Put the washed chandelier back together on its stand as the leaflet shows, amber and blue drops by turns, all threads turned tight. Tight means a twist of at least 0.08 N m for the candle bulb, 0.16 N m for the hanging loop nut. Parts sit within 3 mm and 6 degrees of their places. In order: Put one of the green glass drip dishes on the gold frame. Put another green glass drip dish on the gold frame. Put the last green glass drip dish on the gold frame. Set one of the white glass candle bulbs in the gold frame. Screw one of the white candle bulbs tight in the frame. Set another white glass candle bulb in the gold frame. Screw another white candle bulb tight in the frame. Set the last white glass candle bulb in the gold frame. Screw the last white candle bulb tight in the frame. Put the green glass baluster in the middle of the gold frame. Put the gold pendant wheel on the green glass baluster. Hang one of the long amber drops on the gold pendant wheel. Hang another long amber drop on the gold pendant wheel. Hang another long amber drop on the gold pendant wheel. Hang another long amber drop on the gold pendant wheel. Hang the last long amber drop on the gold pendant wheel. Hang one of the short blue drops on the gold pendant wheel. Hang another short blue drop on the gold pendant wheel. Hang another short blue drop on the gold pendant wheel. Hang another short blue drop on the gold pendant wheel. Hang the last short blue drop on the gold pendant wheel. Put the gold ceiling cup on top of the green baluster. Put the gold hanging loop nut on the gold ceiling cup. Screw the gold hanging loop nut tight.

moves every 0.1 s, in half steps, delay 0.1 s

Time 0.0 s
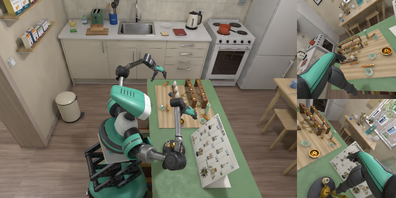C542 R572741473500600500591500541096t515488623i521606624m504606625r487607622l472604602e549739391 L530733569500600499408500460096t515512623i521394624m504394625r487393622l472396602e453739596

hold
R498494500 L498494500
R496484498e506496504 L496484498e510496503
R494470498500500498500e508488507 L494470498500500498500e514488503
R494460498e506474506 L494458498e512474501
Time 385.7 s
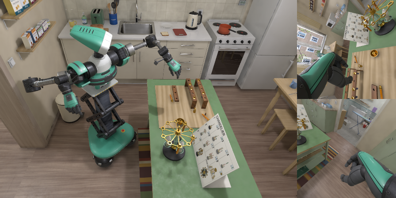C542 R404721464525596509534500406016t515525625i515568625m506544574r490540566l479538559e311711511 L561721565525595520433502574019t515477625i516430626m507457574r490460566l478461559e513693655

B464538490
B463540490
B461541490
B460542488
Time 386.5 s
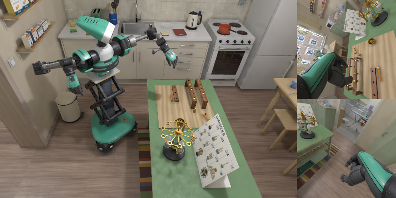C542 R394721513525596508528500404016t515525625i515568625m506544574r490540566l479538559e304711569 L557721603527595519437502578019t515477625i516430626m507457574r490460566l478461559e515693698

B459545489
B459545488
B459544488
B459543489
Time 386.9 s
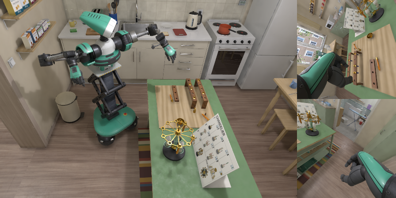C542 R390721538525596507525500403016t515525625i515568625m506544574r490540566l479538559e302711597 L556721623527595518440502580019t515477625i516430626m507457574r490460566l478461559e517693719

B460542489
B461541489
B462540489
B464538490
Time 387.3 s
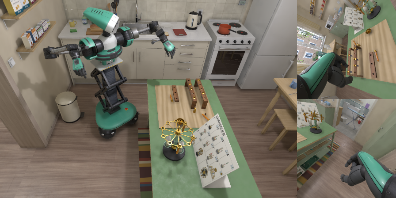C542 R387721562526596506522500402016t515525625i515568625m506544574r490540566l479538559e301711623 L556721642528595517443502582019t515477625i516430626m507457574r490460566l478461559e520693739

B466537491
B467535491
B468533491
B471530492
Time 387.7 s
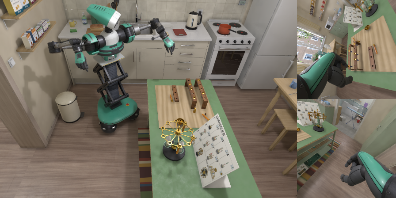C542 R386721583526597505519500402016t515525625i515568625m506544574r490540566l479538559e301711646 L556721658528595516445502583019t515477625i516430626m507457574r490460566l478461559e523693755

B473528493
B476526493
B478523494
B481520495
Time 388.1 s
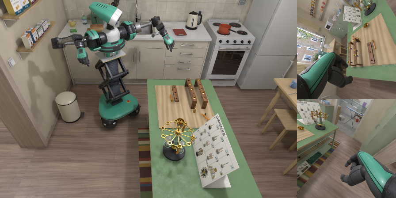C542 R384721599526596505517500402016t515525625i515568625m506544574r490540566l479538559e301711662 L557721670528595515447502584019t515477625i516430626m507457574r490460566l478461559e525693768

B483517496
B486515496
B489512497
B492509497
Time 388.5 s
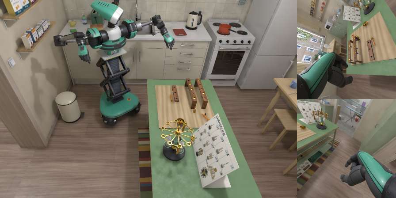C542 R384721608526597504516500401016t515525625i515568625m506544574r490540566l479538559e301711672 L557721678529595515448502585019t515477625i516430626m507457574r490460566l478461559e527693775

B495505499
B497503499
B500505494
B501513483
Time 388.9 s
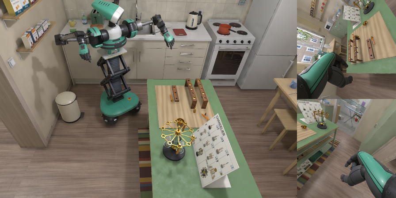C542 R384721611526597504516500401016t515525625i515568625m506544574r490540566l479538559e302711675 L557721680529595515448502585019t515477625i516430626m507457574r490460566l478461559e528693777

B503524469
B505534456
B507543444
B508550435
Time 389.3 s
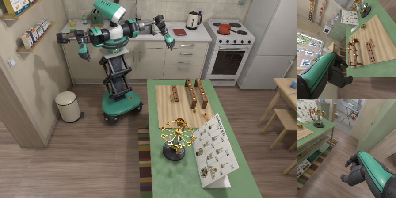C542 R380721619526596502506500400016t515525625i515568625m506544574r490540566l479538559e306711694 L560720671530595512456502590019t515477625i516430626m507457574r490460566l478461559e542693769

B509556427
B511560421
B511562418
B511562419
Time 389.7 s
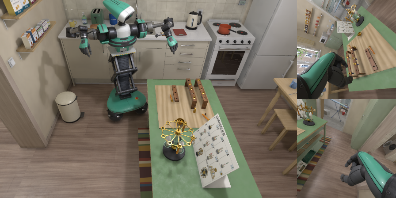C542 R378721636526596497488500401016t515525625i515568625m506544574r490540566l479538559e316711720 L563721655532595507473502596019t515477625i516430626m507457574r490460566l478461559e561693756

B510560422
B510557427
B508550434
B507542444
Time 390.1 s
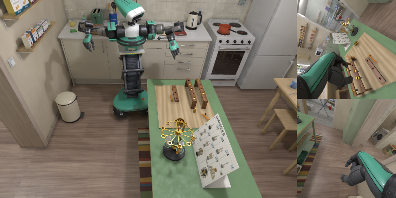C542 R379721658524597491464500407016t515525625i515568625m506544574r490540566l479538559e342711757 L564721632532595499497502600019t515477625i516430626m507457574r490460566l478461559e587693728

B505533456
B503524469
B501513483
B500505495
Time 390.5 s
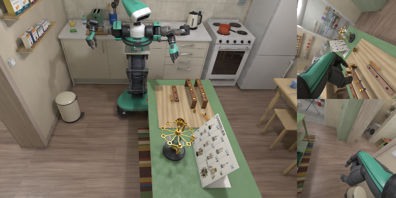C542 R381721668523597488455500411016t515525625i515568625m506544574r490540566l479538559e352711768 L562721621532595495508502600019t515477625i516430626m507457574r490460566l478461559e594693718

B499503500
B499505499
B498509498
B497512498
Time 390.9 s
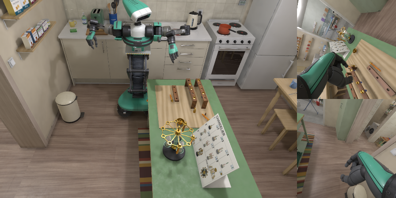C542 R381721669524596488453500412016t515525625i515568625m506544574r490540566l479538559e355711770 L561720621532595495510502600019t515477625i516430626m507457574r490460566l478461559e597693716

B496515497
B497517496
B496520495
B495523495
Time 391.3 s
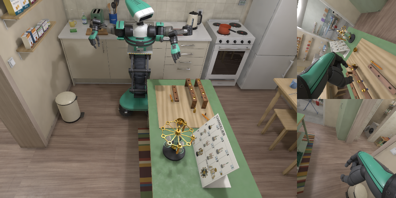C542 R388721672523596488453500412016t515525625i515568625m506544574r490540566l479538559e362711773 L567721622532595494510502599019t515477625i516430626m507457574r490460566l478461559e603693717

B494526494
B494529493
B493532492
B492535492
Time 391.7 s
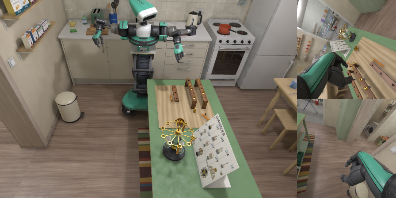C542 R397721676523596487451500413016t515525625i515568625m506544574r490540566l479538559e374711778 L575721623532595494512502599019t515477625i516430626m507457574r490460566l478461559e614693717

B492537492
B492539491
B491541490
B491544490
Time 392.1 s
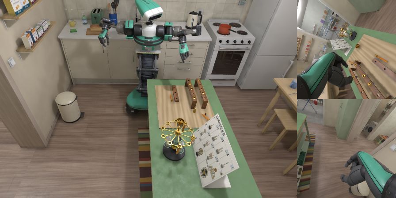C542 R410721682523596487449500414016t515525625i515568625m506544574r490540566l479538559e390711785 L587721624532595493515502599019t515477625i516430626m507457574r490460566l478461559e628693718

B490546489
B490548489
B489550488
B490552488
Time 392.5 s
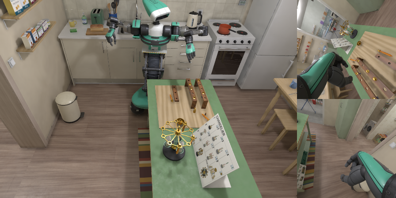C542 R427721689522596486446500416016t515525625i515568625m506544574r490540566l479538559e410711792 L602721625531595492518502598019t515477625i516430626m507457574r490460566l478461559e646693718

B489553487
B489555487
B488556487
B488558487
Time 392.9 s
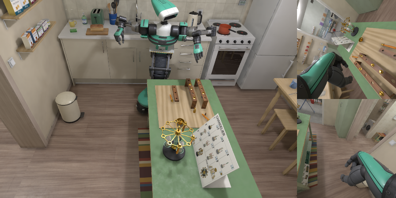C542 R446721696522596485443500418016t515525625i515568625m506544574r490540566l479538559e433711800 L619721626531595491521502598019t515477625i516430626m507457574r490460566l478461559e667693717

B487559487
B488560486
B488560486
B488561485
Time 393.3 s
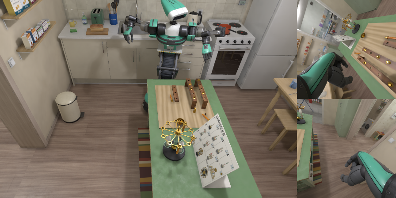C542 R468721703521596484440500420016t515525625i515568625m506544574r490540566l479538559e459711807 L638721627531595490525502597019t515477625i516430626m507457574r490460566l478461559e689693715

B487562485
B487562485
B487562486
B487562486
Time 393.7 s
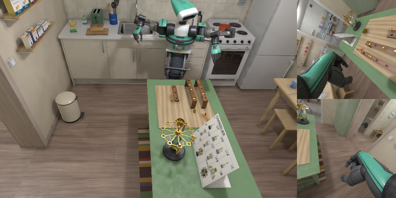C542 R490721709520596484437500422016t515525625i515568625m506544574r490540566l479538559e486711814 L657721626530595489529502596019t515477625i516430626m507457574r490460566l478461559e712693713

B487562486
B487562485
B487562485
B487561485
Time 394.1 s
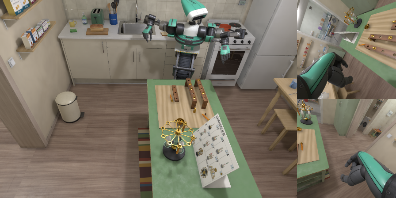C542 R511721714520596483434500425016t515525625i515568625m506544574r490540566l479538559e507711818 L674721625530595488532502595019t515477625i516430626m507457574r490460566l478461559e730693710

B488560486
B488560486
B488559487
B488558487
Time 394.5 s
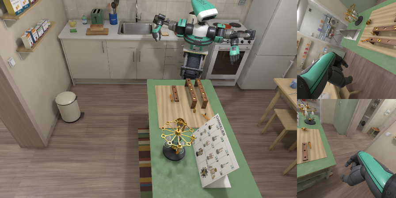C542 R533721719519596482431500428016t515525625i515568625m506544574r490540566l479538559e534711823 L693721623529595486536502593019t515477625i516430626m507457574r490460566l478461559e752693705

B488556487
B488555487
B489553487
B489552488
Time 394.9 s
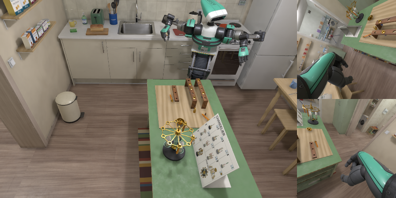C542 R558721722518597481428500430016t515525625i515568625m506544574r490540566l479538559e565711827 L713721620529595485540502592019t515477625i516430626m507457574r490460566l478461559e778693699

B489550488
B490548489
B491546489
B491544490
